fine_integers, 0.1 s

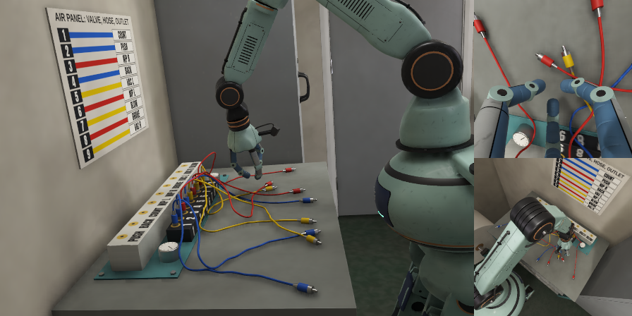R 426 -156 906, -14 -25 -96, 46 84 -28, 24, tips 0 -20 147, 17 10 147, -18 10 147. Base. Camera 253 1000 1271, 18 -95 -26, -98 -16 -11
42638,-15565,90570,-7542,-29469,4224,2418,0,-2018,14650,1696,1024,14677,-1755,1015,14669,0,0,0

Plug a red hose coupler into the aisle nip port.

41145,-16174,89516,-7339,-29524,4105,2469,0,-2027,14650,1730,1034,14690,-1815,1027,14669,1,-2,0
